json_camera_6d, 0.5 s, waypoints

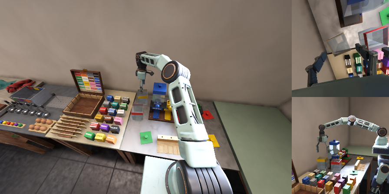R -30 -87 877, -1 68 74, -11 73 -67, 112. Base. Camera 831, 0 -68 -73
{"arm": {"position": [-0.030, -0.087, 0.877], "rotation": [0.994, 0.087, -0.072, -0.113, 0.732, -0.672], "gripper": 0.112}, "base": [0.000, 0.000, 0.000]}

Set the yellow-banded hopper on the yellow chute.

{"arm": {"position": [-0.029, -0.060, 0.915], "rotation": [0.999, 0.036, -0.038, -0.052, 0.736, -0.675], "gripper": 0.112}, "base": [0.000, 0.000, 0.000]}
